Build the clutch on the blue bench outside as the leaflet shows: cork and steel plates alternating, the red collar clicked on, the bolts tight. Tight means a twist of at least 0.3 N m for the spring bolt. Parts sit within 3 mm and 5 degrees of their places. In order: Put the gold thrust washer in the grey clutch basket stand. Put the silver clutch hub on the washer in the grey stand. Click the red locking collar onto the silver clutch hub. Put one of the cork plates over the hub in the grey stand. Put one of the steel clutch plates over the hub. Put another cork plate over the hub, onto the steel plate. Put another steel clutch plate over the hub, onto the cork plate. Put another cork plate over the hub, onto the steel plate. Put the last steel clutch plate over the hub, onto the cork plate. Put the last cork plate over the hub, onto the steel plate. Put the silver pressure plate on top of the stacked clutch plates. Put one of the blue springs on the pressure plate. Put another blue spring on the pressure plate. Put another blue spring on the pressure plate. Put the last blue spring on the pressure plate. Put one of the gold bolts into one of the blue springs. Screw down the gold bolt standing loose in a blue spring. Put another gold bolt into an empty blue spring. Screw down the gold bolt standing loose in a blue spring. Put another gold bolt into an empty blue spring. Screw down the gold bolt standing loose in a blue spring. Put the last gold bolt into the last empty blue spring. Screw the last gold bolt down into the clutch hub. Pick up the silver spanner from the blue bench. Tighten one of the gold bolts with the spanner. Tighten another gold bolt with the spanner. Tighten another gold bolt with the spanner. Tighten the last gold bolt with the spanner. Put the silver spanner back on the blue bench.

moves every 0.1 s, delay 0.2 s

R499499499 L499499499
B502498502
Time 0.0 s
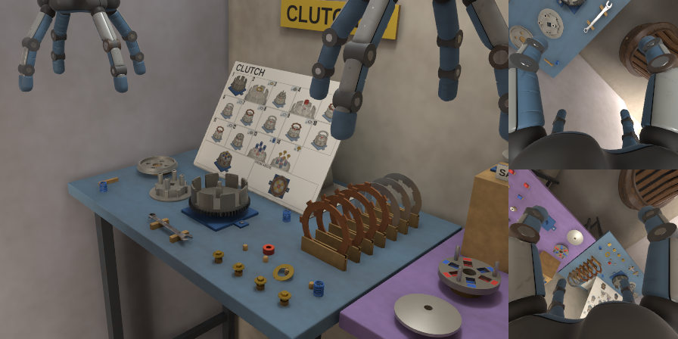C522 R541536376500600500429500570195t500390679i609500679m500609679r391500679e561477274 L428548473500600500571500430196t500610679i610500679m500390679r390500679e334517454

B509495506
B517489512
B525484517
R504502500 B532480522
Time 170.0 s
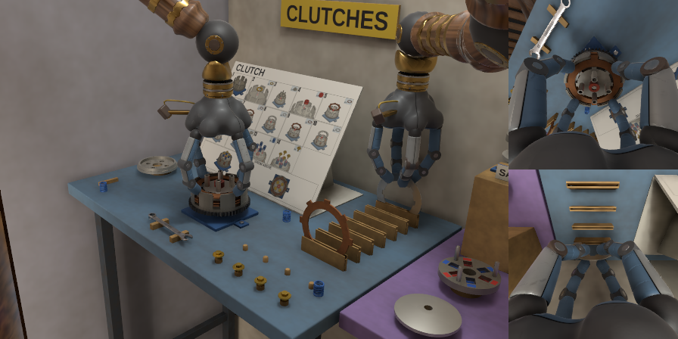C522 R580600486500600500505500600025t500478679i523500679m500523678r477500679e572514382 L486606491500600500433500574098t500559678i559501678m500441679r438501679e404471485

Lt500504501i503499501m501495501r498499501
L500499499i501500500m500499500
Li499500500r498499500
Lr501499500
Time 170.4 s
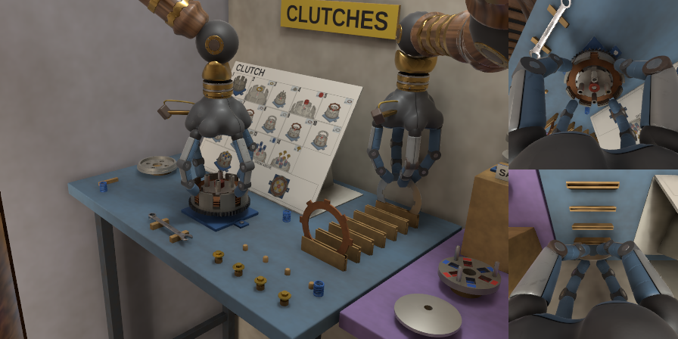C522 R580600486500600500505500600025t500478679i523500679m500523678r477500679e572514382 L486606491500600500433500574110t500565679i564500679m500436679r436501679e404471485

Lt500495499i494500499m500506499r506499499
Lt500491498i489500498m500511498r512499498
Lt500490498i488500498m500512498r513500498
Rt500504500i495500500m500496500r505500500 Lt500496500i496500500m500505500r504499500
Lt500501501i502500501m500498501r497500501
Rt500504500i495500500m500496500r505500500 Lt500504501i505500501m501495501r494500501
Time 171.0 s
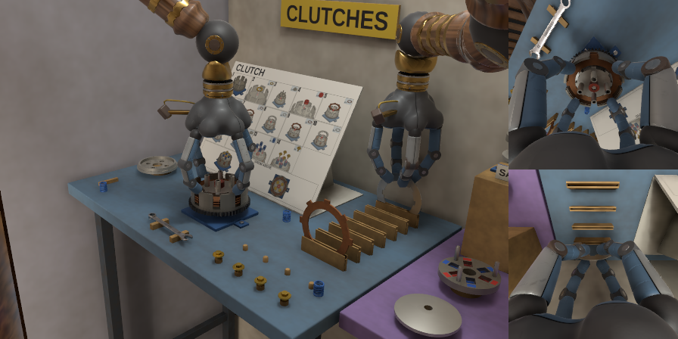C522 R580600486500600500505500600024t500479679i522500679m500522678r478500679e572514382 L486606491500600500433500574090t500556678i553500677m499447677r448500677e404471485

R500499498t500504500i494500499m500496500r506500499 Li505500501m501495501r494500500
Rt500504501i495500500m500496501r506500500 Li504500501m501496501
Rt500504500i495500500m500496500r505500500 Lt500502501i503500501m500496501r496499501
Rt500505500i495500500m500495500r505500500 Lt500502500i503499500
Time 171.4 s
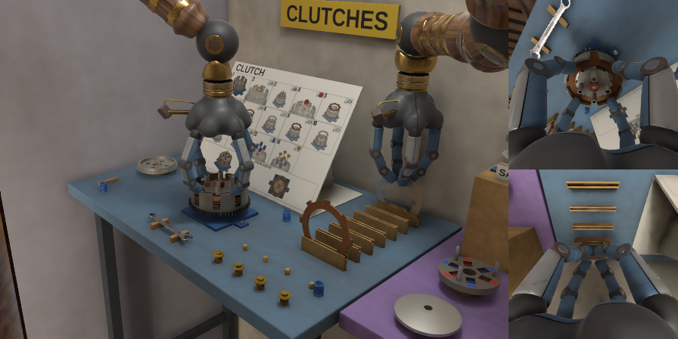C522 R580600486500600500505500600015t500483679i516500679m500518679r484500679e572514382 L486606491500600500433500574098t500559678i558500678m500442678r442501678e404471485

Rt500506500i494500500m500494500r501500500 Lt500502500r498499500
Rt500500499i499500499m500495500
Rt500507495i489500493m500490493r512500493
Rt500520486i470500478m501472479r532499478 Li501500500m501499500r499499500
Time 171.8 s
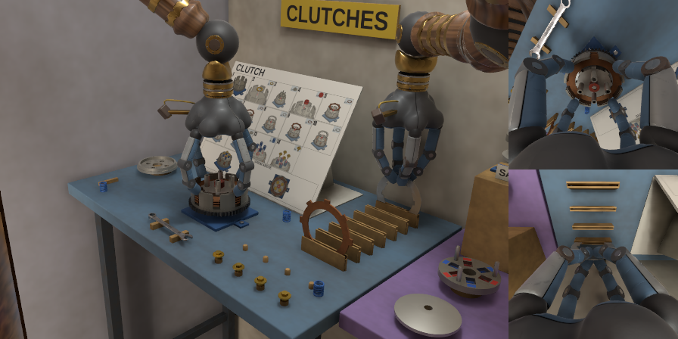C522 R580600486500600500505500600007t500488680i512500680m500514680r486500680e573514382 L486606491500600500433500574102t500561679i561500678m499440679r440501678e404471485

Rt500532476i456501462m501459463r545500462
R500495498t500533474i454501458m500456460r546499458 L500496498
R500489498 L500490498
R500482498 L500481499m500499500
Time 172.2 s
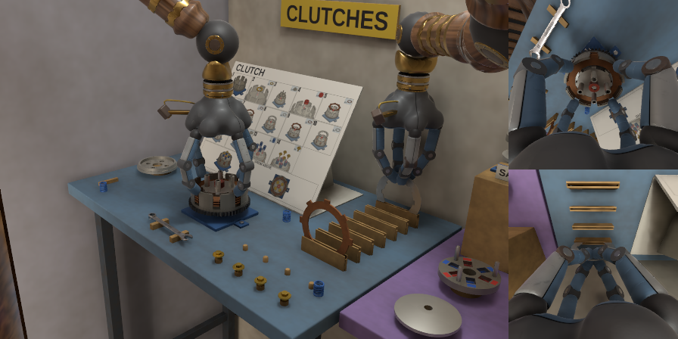C522 R580600486500600500505500600001t500490677i510500678m500511677r490501678e573514381 L486606491500600500433500574103t500562679i561500678m500439679r439501678e403470485

R499475498t500531476m501457461 L500472499t500502500i502500500m500498500r498500500e496484501
R493476495503498499500 L500464499496497499500e494482501
R483483489507494499500 L500457499489492499500e486487500
R473491483511491500500 L499457499485488499500m500499500e482496499
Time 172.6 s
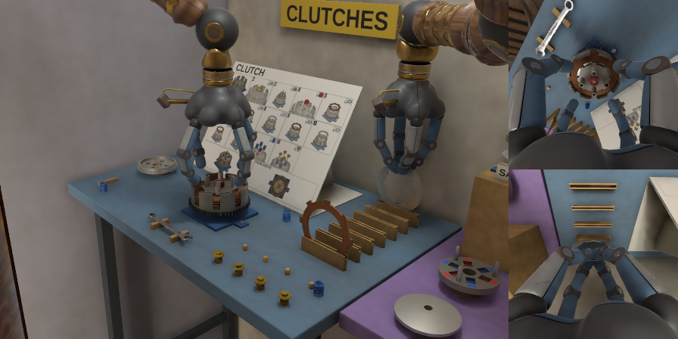C522 R580592486501600501504499600001t500490677i510500678m500511677r490501678e576512379 L486597491500600500433500574105t500563679i562500678m500438679r438500678e400463486

R468494482513489500500 L499462500484488499500e486500499
R465497480514488499500 L500467499485489498500e490502499
R461498478517487499500 L501474500487490498500
R455497475519485499500 L500481500491493499500
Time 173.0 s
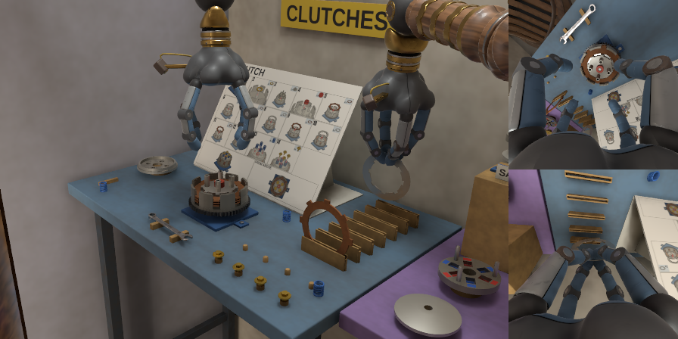C522 R568588480501598518490482598001t500490677i510500678m500511677r490501678e581525360 L486580490503598480422515561107t500564679i563500678m500437679r437500678e392460485

R450498473521483499500e493538445 L499489498494496500500
R448497473522482499500e489535444 L500493499497498500500
R447497475522483498500e483533446 L501498499
R444497480523483496500r545497459e479529451
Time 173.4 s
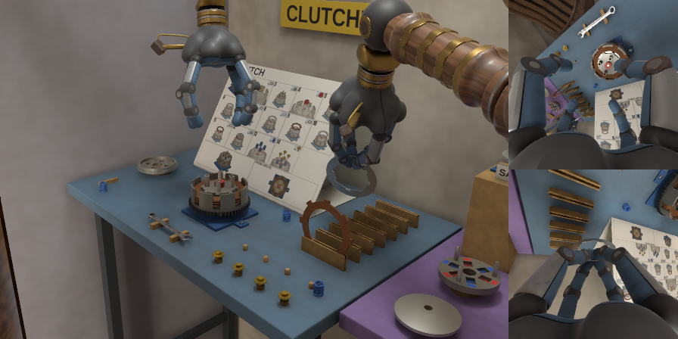C522 R547587471497588547467455583001t500490677i510500678m500511677r490501678e578541335 L486572490507595468417523551107t500564679i563500678m500437679r437500678e390461485

R441497486525484494500e478524458
R440496493526486493500e476521467
R440495499525487491500e473519476
R441496502525488490500e469519483
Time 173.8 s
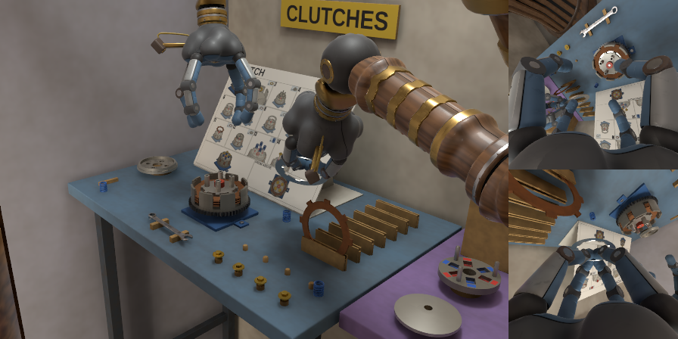C522 R522584465489567573445434552001t500490677i510500678m500511677r490501678e567552316 L486572490507594468417523550107t500564679i563500678m500437679r437500678e390461485

R444497504524489491500
R454499507519492493500
R468501510513494495500
R483504511507497497500
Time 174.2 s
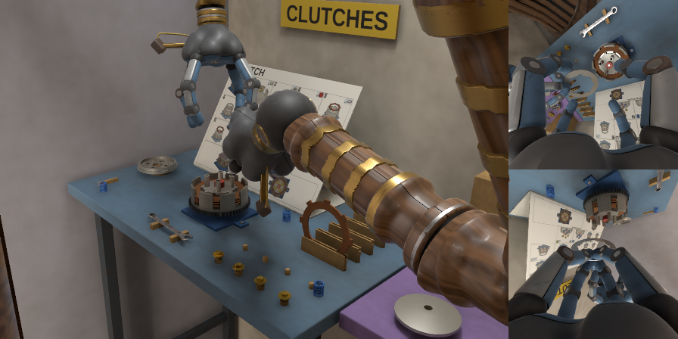C522 R497582468482540590429431517001t500490677i510500678m500511677r490501678e553560311 L486572490507594468417523550107t500564679i563500678m500437679r437500678e390461485

R495504509
R500502504
hold
hold
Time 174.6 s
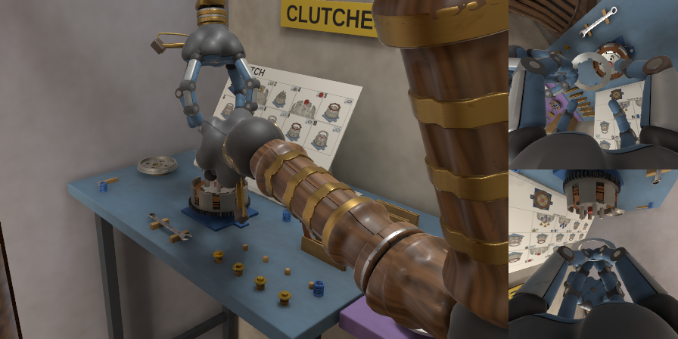C522 R489582473480533593426433508001t500490677i510500678m500511677r490501678e548562313 L486572490507594468417523550107t500564679i563500678m500437679r437500678e390461485

hold
L499504496498500500500t500502500i503500500m500497500r497500500
L499509495497500499500
Rr545496459 L500512494496499499500
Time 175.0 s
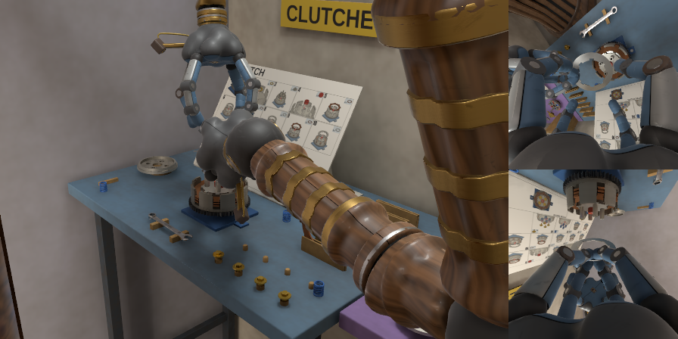C522 R490583473481533592426433508001t500490677i510500678m500511677r490501678e548562313 L486572490507594468417523550107t500564679i563500678m500437679r437500678e390462485

R501499499501500500500 L500511494497499499500
L501513493498500499500e505511500
L501515492
L501514492
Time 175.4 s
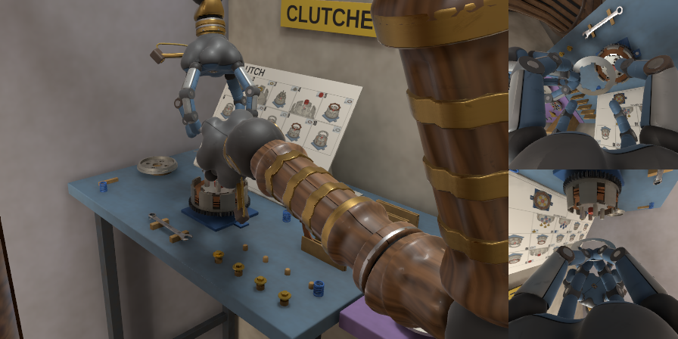C522 R490583473481532593426433508001t500490677i510500678m500511677r490501678e548563313 L486578488509592463417527548111t500565679i566500678m500435679r435500678e390468485

L502511493
L501506496
hold
hold
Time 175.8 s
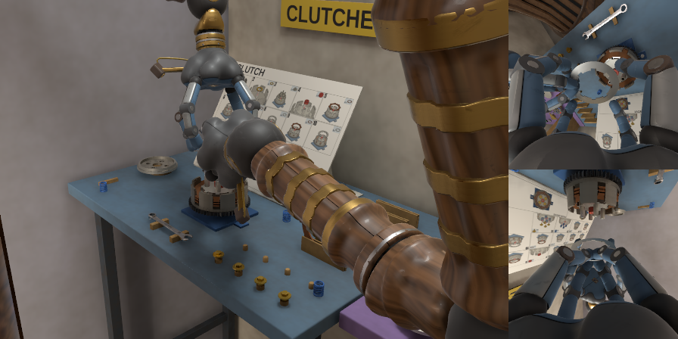C522 R490583473481532593426433508001t500490677i510500678m500511677r490501678e548563313 L486584485509592462417528548111t500565679i566500678m500435679r435500678e391471484

hold
Lt500498500i498500500m500503500r502500500
Lt500492500i492500500m500508500r508500500
Lt500488500i488500500m500512500r511500500
Lt500488500i489500500m500512500r511500500
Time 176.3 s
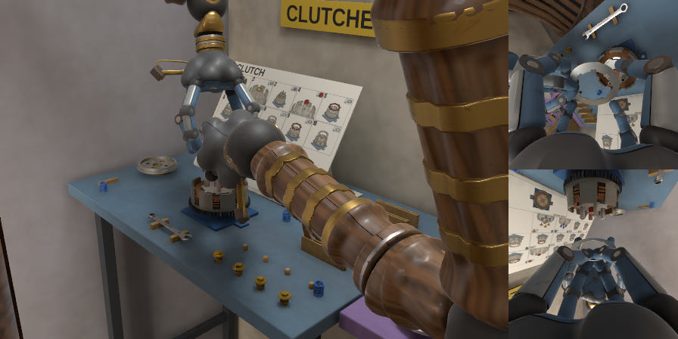C522 R490583473481532593426433508001t500490677i510500678m500511677r490501678e548563313 L486584485509592462417528548109t500564679i565500678m500436679r436500678e391471484

Rm502457461r545495459 Lt500489500i489500500m500512500r497500500
Lt500497499i496500499m500505499r504500499
Lt500497499i494500499m500508498r508500499
Li494500498m500509497r511500498
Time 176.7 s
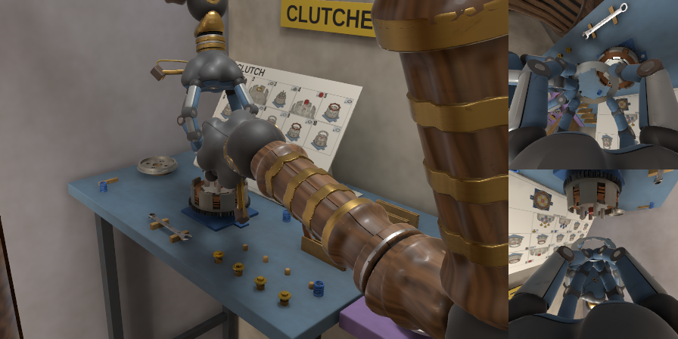C522 R490583473480532593426433508001t500490677i510500678m500511677r490501678e548563313 L486584485509592462417528548084t500550679i552500678m500446679r442500678e391471484

Lt500497499i493500498m500510497r510500498
Lt500496499i491500498m500512497r511500498
Lt500495498i490500497m500513496r513500497
Rt500524483i464501471m501466473r536497471 Lt500494498i489500497m500514496r514500497
Rt500509495i486500492m501487492r514498492 Li487500496m500515495r515500496
Rt500499500i501500500m500501500r499500500 Lt500492498i486500496m500516495r516500496
Rt500499500 L500499498t500491497i485499495m500518494r518500495
Rt500499499i501500499m500501499r499500499 Lt500490497i484499495m500519494r519500495
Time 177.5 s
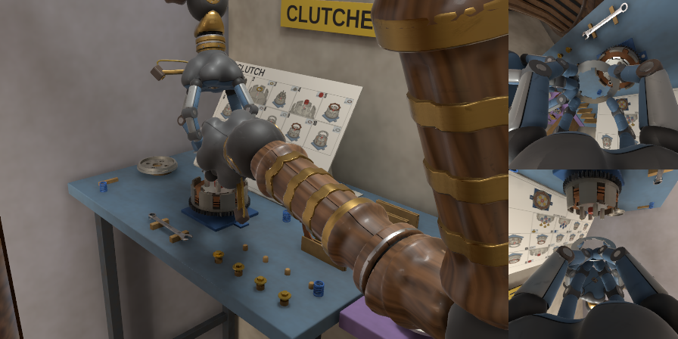C522 R490583473480532593426433508004t500489678i511499679m500512678r489501679e548563313 L486584485509592462417528548084t500550678i552501678m500447679r445500678e391471484

Rt500499499i501500499m500501499r499499499 Li483499495m500520494r520499495
Rt500495499i506500499m500504499r494499499 Lt500488496i481499494m500521493r521499494
Rt500491500i509500500m500506500r492499500 Li480499494m500522493r523499494
Rt500490501i509501501m500506501r492499501 Lt500487495i479499493m500523492r524500493
Rt500496501i505501501 Lt500486495i477499492m500525491r525500492
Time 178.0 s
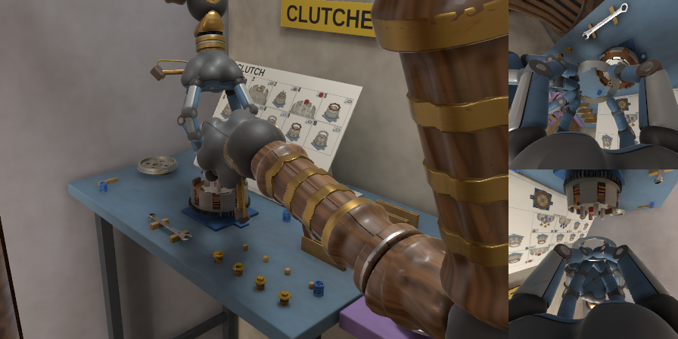C522 R490583473481532593426433508012t500484677i515499678m500516677r485501678e548563313 L486584485509592462417528548084t500550678i552501678m500447679r445500678e391471484

Rt500500501m500503501
Lt500484494i475499491m500527490r527500491
Lt500483494i474499491m500528490r528500491
Rr498500501
hold
R500499497
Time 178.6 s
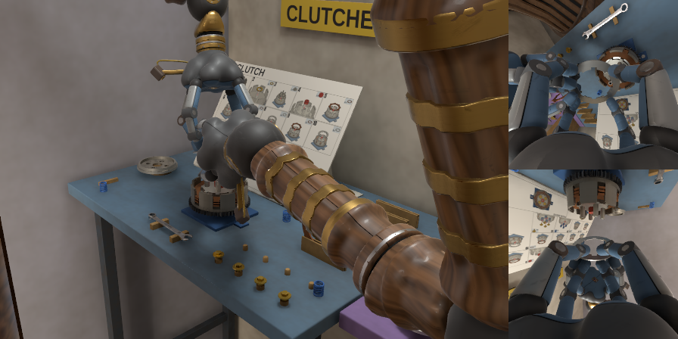C522 R490583473481532593426433508023t500478679i522500679m500522679r479500679e548563313 L486584485509592462417528548084t500550678i552501678m501447679r445500678e391471484

R501497492
R503495486
R506492478
R508490472499500501500r501500500 L501499499501500500500
R513492472494504502500 L501502500503502500500
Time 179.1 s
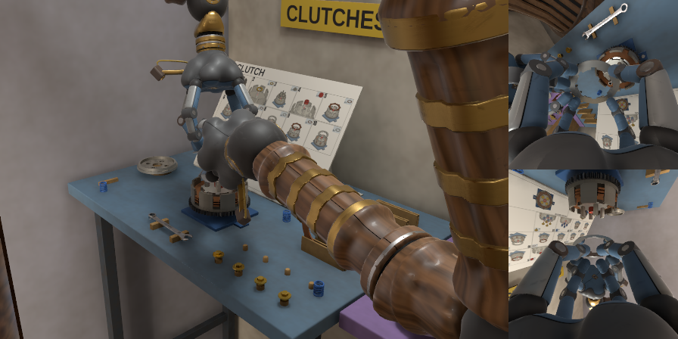C522 R491581468481532593426433508023t500478679i522500679m500522679r478500679e551561309 L486584485509592462417528548084t500550678i552501678m501447679r445500678e391471484

R519495476487509504500e505496491 L500506501506504501500
R525499483480515506500 L499513503512507502500
R530503488474519508500 L499519505517510502500
R530504490473519508500 L499520505518512502500e521487503
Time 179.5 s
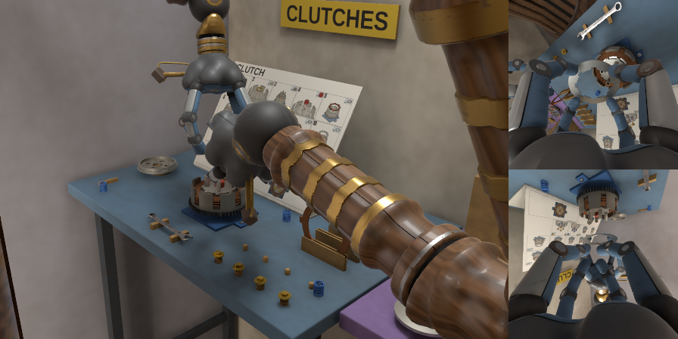C522 R499579457490547588433432529024t500478679i522500679m500522679r479500679e554560304 L486587487506596471420522556084t500550678i552501678m501447679r445500678e393469485

R529504491474518507500 L499519505518511502500
R522503493479515506500e449516524 L499513503513508501500
R513502494486510504500e456512518 L499505501507504501500
R509501495491507502500e463509515 L500501500
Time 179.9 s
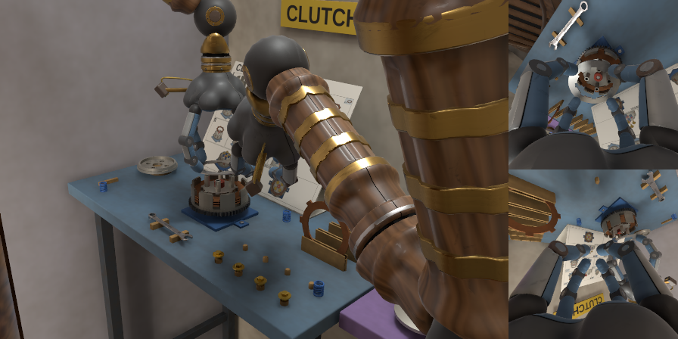C522 R513582453503576565454443569024t500478679i522500679m500522679r479500679e539566313 L485596490501600495430504571084t500550678i552501678m501447679r445500678e400465486

R509502496492506501500e466507514 L500501499502501500500
R509502496492506502500e472504516 L500501499502501500500
R508502496492506502500e484501516 L500500499502501500500
R508503495492506502500e501498517 L500501499502501500500
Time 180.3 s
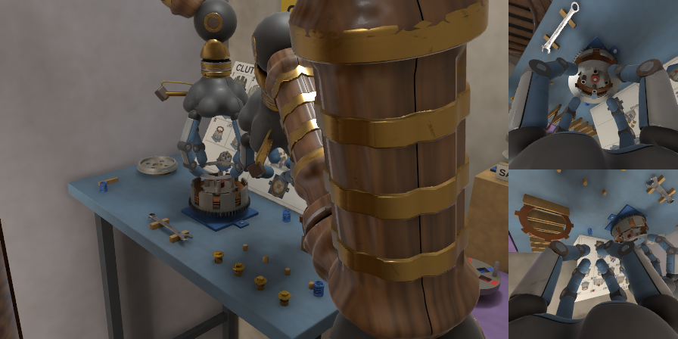C522 R516583452505583556461450578024t500478679i522500679m500522679r479500679e526568318 L485597491500600498431502572084t500550678i552501678m501447679r445500678e401464486

R510503495491507502500e521494520
R515502495489509503500e543487527
R519501495486511504500e550481533
R521502495484511505500e541481535
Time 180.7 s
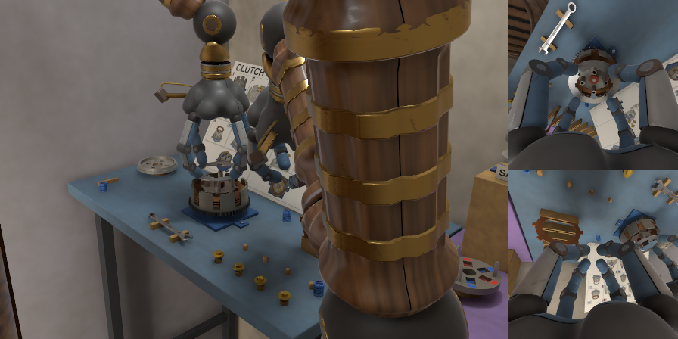C522 R521585450507590543472461588024t500478679i522500679m500522679r479500679e533566327 L485597491501600500432501573084t500550678i552501678m501447679r445500678e402464486

R523503495482513506500e532480537
R527504493478516507500
R525503494479515506500
R518502495485510504500
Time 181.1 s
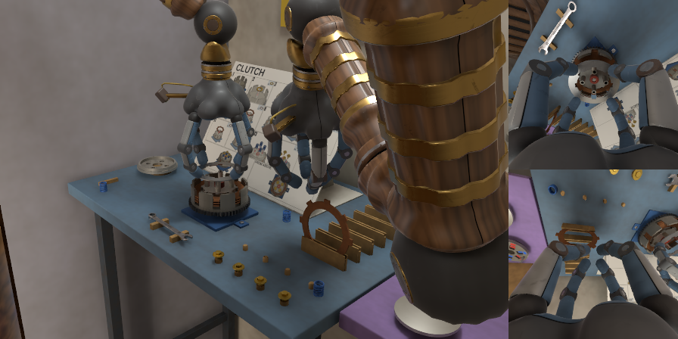C522 R531587446504599515495485599024t500478679i522500679m500522679r479500679e547558342 L485597491500600500432501573084t500550678i552501678m501447679r445500678e402464486

R510501496492505502500
R504500497498502501500 L500499498
hold
hold
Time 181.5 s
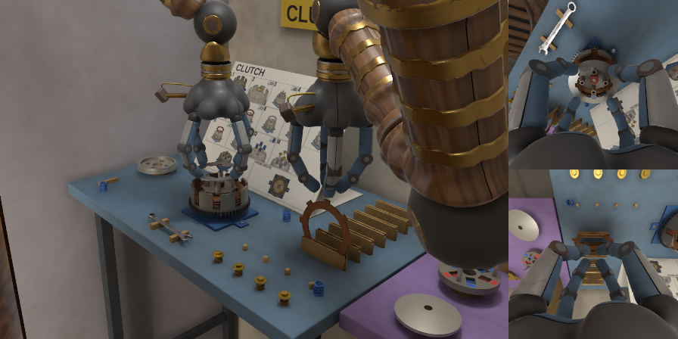C522 R536588445500600500505500600024t500478679i522500679m500522679r479500679e551554348 L485597491501600499432501573084t500550678i552501678m501447679r445500678e402464486

R501500499500500500500t500499500r499500500 L500499499501501501500
R500504500i501500500m500501500e504497503 L501503499
R500510500499500500500 L502507499500502501500
R500516500r499500500 L502510499
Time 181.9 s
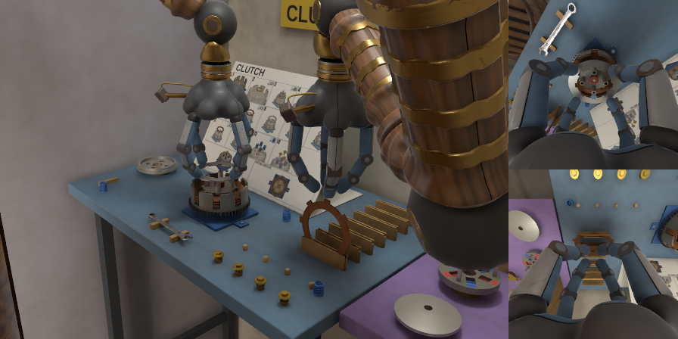C522 R535589445500600500505500600024t500478679i522500679m500522679r478500679e551554348 L485598491500600500432500574084t500550678i552501678m501447679r445500678e403464486

R500518499 L501511499
R500517498 L500510499
R500513498 L500508498
R500507498 L500507498
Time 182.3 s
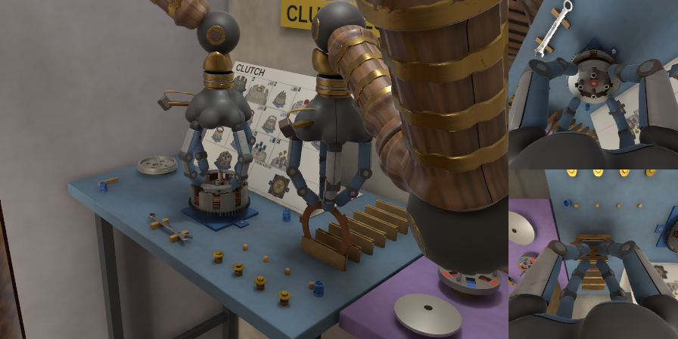C522 R536596445500600499505501600025t500478679i523500679m500523679r477500679e550555346 L486603491499600500433500575084t500550678i552501678m501447679r445500678e404468485

L500507499
Le506502500
R500499499
L499500497
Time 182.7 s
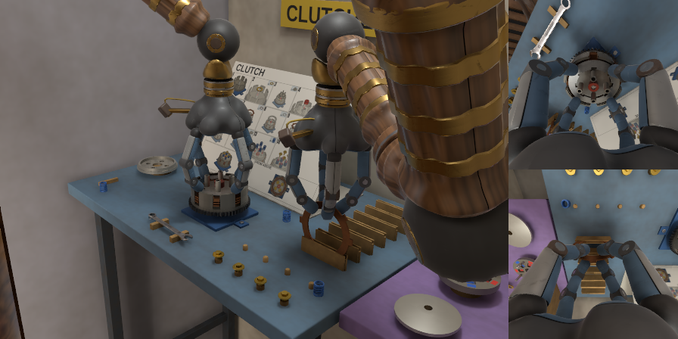C522 R536598445500600499505501600025t500478679i523500679m500523679r477500679e549556346 L486606491499600500433500574084t500550678i552501678m500447679r445501678e405470485

hold
Lm500528490
Lt500488496i481499494m500521493r522499494
Lt500498499i494499499m500507498r509499498
Lt500505501i504499501m500497500r500499500
Lt500506501i505499501m500496500r498499500
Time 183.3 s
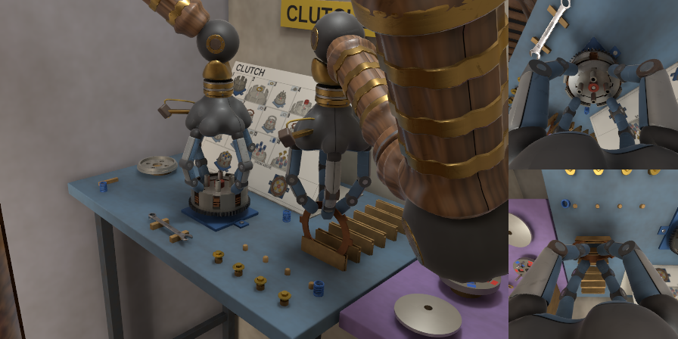C522 R536598445500600499505501600025t500478679i523500679m500523679r477500679e549556346 L486606491500600500433500574084t500551678i552501678m500447679r445501678e405470485

Lt500507501i506499501m501495501
Lt500506501i504499500m501494501r497499501
Lt500506501i501499500m502495501
Lr498499501
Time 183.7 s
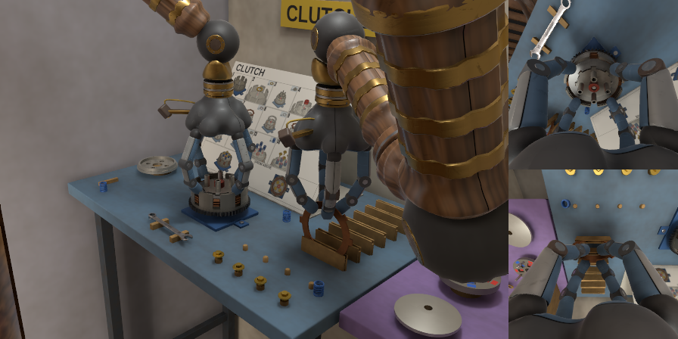C522 R536598445500600499505501600025t500478679i523500679m500523679r477500679e549556346 L486606491499600500433500575092t500556679i557500679m499445679r444501678e405469485

Li499500500r498499501
Lt500501500
Lm503498500
Lt500499500r498498500
Rt500503500i498500500m500498500r503500500
Rt500505500i496500500m500495500r505500500 Lt500498499i496500499m502503499r503499499
Rt500505500i496500500r506500500 Lt500494498i491500498m501509498r508500498
Rt500505500i495500500m500495500r506500500 Lt500492499i489500498m501512498r511500498
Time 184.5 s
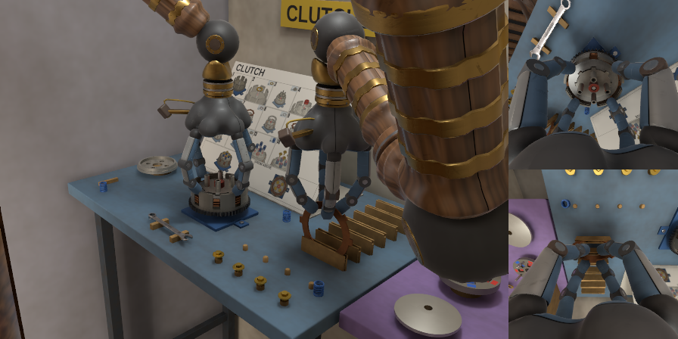C522 R536598445500600499505501600023t500479679i522500679m500522679r478500679e549556346 L486606491499600500433500574097t500558679i557500679m499442679r444500679e405469485

Rt500505500i495500500m500495500r506500499 Lt500494499
Rt500505500i495500500m500495500r506500499 Li499500500m501503500r501500500
Rt500505500i495500500m500495500r506500500 Lt500500501i504500501m500497501r497500501
Rt500500499i495500500m500494500r500499500 Lt500505501i510500502m500490502r490500502
